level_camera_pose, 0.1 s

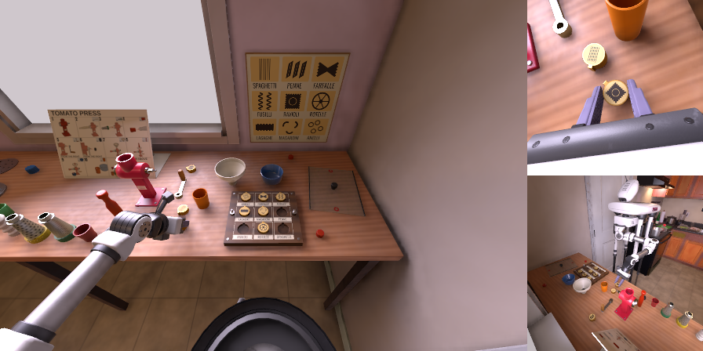R -295 576 372, 8 82 57, 99 0 -13, 37. Base. Head 0 43. Camera 606, 0 68 73, 100 0 0
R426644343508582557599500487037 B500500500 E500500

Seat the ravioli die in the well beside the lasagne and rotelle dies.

R428639343508582557599500487027 E499499
